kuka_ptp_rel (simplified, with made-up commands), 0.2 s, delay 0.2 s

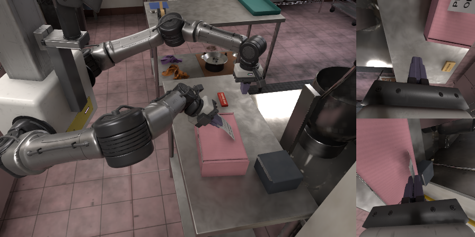R joints 118 10 -116 103 58 -59 7, 582 44 166, 75 15 -64, 63 12 77, 0. L joints 111 23 -113 55 114 -90 -51, 678 221 188, 0 0 -100, -98 -19 0, 0. Torso joints 238. Base. Camera 530 -600 778, -10 72 -69, 99 14 0

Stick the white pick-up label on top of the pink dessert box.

R: PTP_REL {A1 -0.98, A2 0.05, A3 -0.53, A4 1.67, A5 -2.15, A6 -0.86, A7 2.24}
R: GRIP(0.0)
